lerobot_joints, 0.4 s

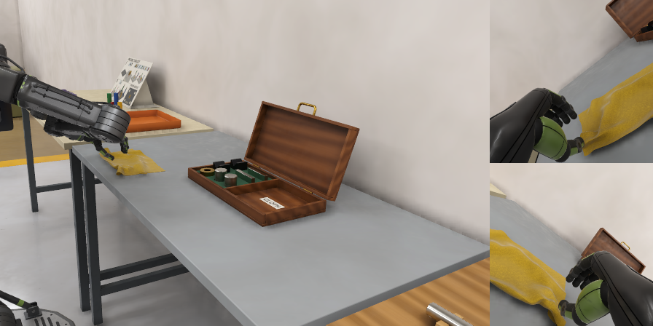R joints 68 26 -109 130 -8 -106 106, 416 -56 74, 50 -2 -87, 87 -2 50, 30, tips 15 24 124, 20 70 125, 4 69 125, -12 70 121, -28 72 109. L joints 44 60 -85 138 -18 -76 90, 421 180 74, 49 -2 -87, -87 3 -49, 31, tips 15 -24 125, 21 -70 125, 4 -70 125, -12 -69 122, -28 -72 109. Torso joints 453. Base. Camera -63 -1556 522, 53 79 -29, 84 -55 4
{"right_j1.pos": 67.6, "right_j2.pos": 26.2, "right_j3.pos": -109.4, "right_j4.pos": 130.0, "right_j5.pos": -7.8, "right_j6.pos": -106.4, "right_j7.pos": 106.0, "right_grip.pos": 32, "right_thumb_x.pos": 15.1, "right_thumb_y.pos": 24.2, "right_thumb_z.pos": 123.9, "right_index_x.pos": 20.5, "right_index_y.pos": 69.8, "right_index_z.pos": 125.4, "right_middle_x.pos": 4.1, "right_middle_y.pos": 69.3, "right_middle_z.pos": 125.3, "right_ring_x.pos": -12.1, "right_ring_y.pos": 69.6, "right_ring_z.pos": 121.2, "right_little_x.pos": -27.8, "right_little_y.pos": 72.2, "right_little_z.pos": 109.0, "left_j1.pos": 44.1, "left_j2.pos": 59.7, "left_j3.pos": -84.6, "left_j4.pos": 138.2, "left_j5.pos": -18.4, "left_j6.pos": -76.4, "left_j7.pos": 90.5, "left_grip.pos": 32, "left_thumb_x.pos": 14.7, "left_thumb_y.pos": -24.1, "left_thumb_z.pos": 124.5, "left_index_x.pos": 21.3, "left_index_y.pos": -69.8, "left_index_z.pos": 125.1, "left_middle_x.pos": 4.1, "left_middle_y.pos": -69.8, "left_middle_z.pos": 125.1, "left_ring_x.pos": -12.2, "left_ring_y.pos": -69.5, "left_ring_z.pos": 121.9, "left_little_x.pos": -27.7, "left_little_y.pos": -71.7, "left_little_z.pos": 108.9, "t1.pos": 452.7, "forward.pos": 0.0, "left.pos": 0.0, "turn_left.pos": 0.0}

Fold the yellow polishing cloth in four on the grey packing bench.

{"right_j1.pos": 69.3, "right_j2.pos": 26.1, "right_j3.pos": -107.3, "right_j4.pos": 133.4, "right_j5.pos": -5.2, "right_j6.pos": -109.4, "right_j7.pos": 104.4, "right_grip.pos": 32, "right_thumb_x.pos": 14.8, "right_thumb_y.pos": 23.6, "right_thumb_z.pos": 124.2, "right_index_x.pos": 20.4, "right_index_y.pos": 70.0, "right_index_z.pos": 125.3, "right_middle_x.pos": 4.1, "right_middle_y.pos": 69.3, "right_middle_z.pos": 125.3, "right_ring_x.pos": -12.7, "right_ring_y.pos": 68.9, "right_ring_z.pos": 121.5, "right_little_x.pos": -27.7, "right_little_y.pos": 72.3, "right_little_z.pos": 108.9, "left_j1.pos": 46.0, "left_j2.pos": 60.7, "left_j3.pos": -83.3, "left_j4.pos": 142.2, "left_j5.pos": -14.9, "left_j6.pos": -79.1, "left_j7.pos": 88.4, "left_grip.pos": 32, "left_thumb_x.pos": 14.7, "left_thumb_y.pos": -23.6, "left_thumb_z.pos": 124.3, "left_index_x.pos": 21.1, "left_index_y.pos": -70.0, "left_index_z.pos": 125.0, "left_middle_x.pos": 4.2, "left_middle_y.pos": -70.5, "left_middle_z.pos": 124.9, "left_ring_x.pos": -12.2, "left_ring_y.pos": -69.6, "left_ring_z.pos": 121.9, "left_little_x.pos": -27.7, "left_little_y.pos": -71.8, "left_little_z.pos": 108.9, "t1.pos": 452.9, "forward.pos": 0.0, "left.pos": 0.1, "turn_left.pos": 0.0}
